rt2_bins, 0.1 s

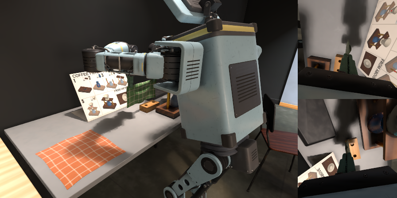R 503 -72 202, 0 1 -100, -99 -14 0, 2. L 464 149 202, -1 0 -100, 99 15 -1, 2. Base. Camera -418 752 531, 71 -61 -36, -64 -77 4

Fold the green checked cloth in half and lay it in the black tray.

0 128 128 128 128 128 128 248 128 128 128 128 128 128 248 128 128 128
